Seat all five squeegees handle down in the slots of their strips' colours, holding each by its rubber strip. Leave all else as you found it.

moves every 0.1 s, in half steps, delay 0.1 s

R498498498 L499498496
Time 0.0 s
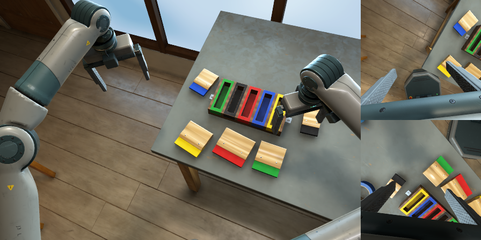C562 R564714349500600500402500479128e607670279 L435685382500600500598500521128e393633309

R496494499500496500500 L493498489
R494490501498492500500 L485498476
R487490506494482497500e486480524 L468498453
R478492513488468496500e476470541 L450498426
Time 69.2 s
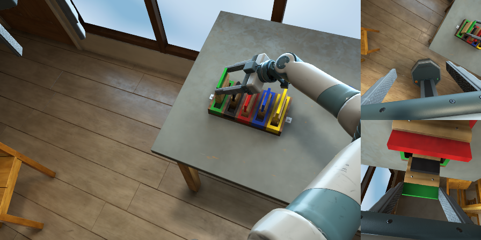C562 R511724403429562533459501409089e586648306 L420610357500600500598500521128e362545294

hold
R499500496
R497506495498500500500
R497510495
R496510497
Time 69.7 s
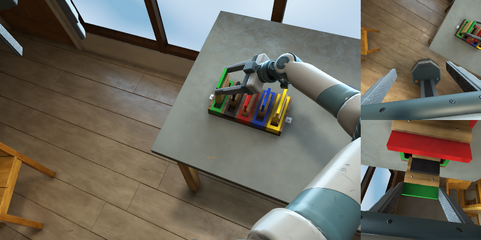C562 R511724403429562533459500409089e585649306 L420610357500600500598500521128e362545294

R498510498
R498510498
R499510496
R498510498
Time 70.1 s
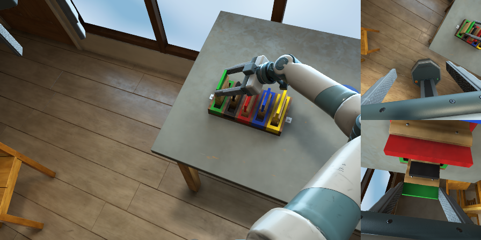C562 R510727403429562532459500409089e584650307 L420610358500600500598500521128e362545294

R498510498
R498510498
R498510498
R498510498
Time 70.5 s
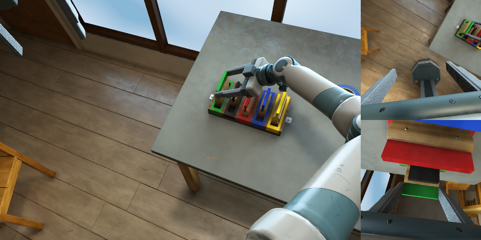C562 R510729403429562532459500409089e583652307 L420610357500600500598500521128e362545294

R499510496
R499510496
R498510498
R498510498
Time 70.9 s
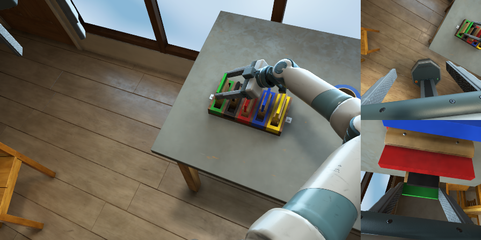C562 R510732403429562532459500409089e583653307 L420610358500600500598500521128e362545294

hold
hold
hold
hold
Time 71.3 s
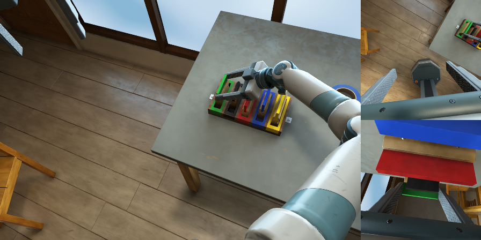C562 R510734403429562532459500409089e582655307 L420610358500600500598500521128e362545294

R498498498500500500522
hold
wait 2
R501494496
R505488493
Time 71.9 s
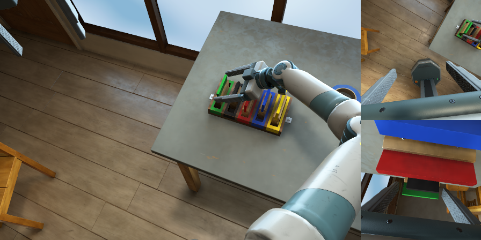C562 R510734403429562532459499409111e582655307 L420610357500600500598500521128e362545294

R511478491
R518470490
R518466490
R514464490e515478496
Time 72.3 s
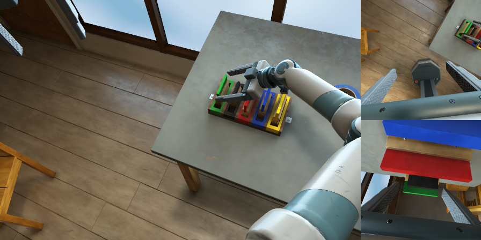C562 R512731402429562532459500409111e584653306 L420610357500600500598500521128e362545294

R514454490e519470495
R520436487e525462491
R531422484e533456482
R535416481e536452477
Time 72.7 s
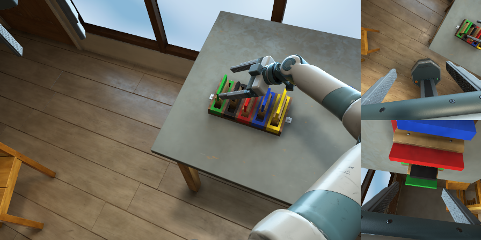C562 R515724401429562532458500409111e588647304 L420610358500600500598500521128e362545294

R533426480
R524444485
R512466490
R505482495
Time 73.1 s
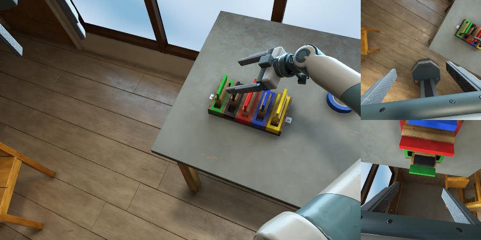C562 R521711398429562532458500409111e594639299 L420610357500600500598500521128e362545294

R498492498
hold
hold
hold
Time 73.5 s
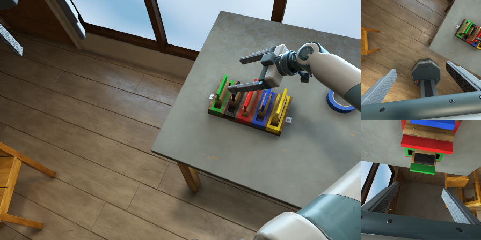C562 R522709397429562532459499409111e595638299 L420610358500600500598500521128e362545294

hold
hold
hold
hold
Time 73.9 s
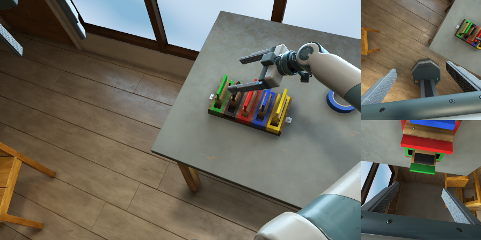C562 R522709397429562532459499409111e595639299 L420610357500600500598500521128e362545294

hold
hold
hold
hold
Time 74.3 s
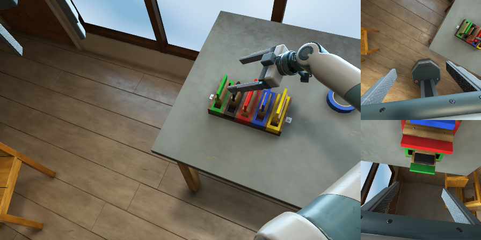C562 R522709397429562532459499409111e595639299 L420610357500600500598500521128e362545294

done
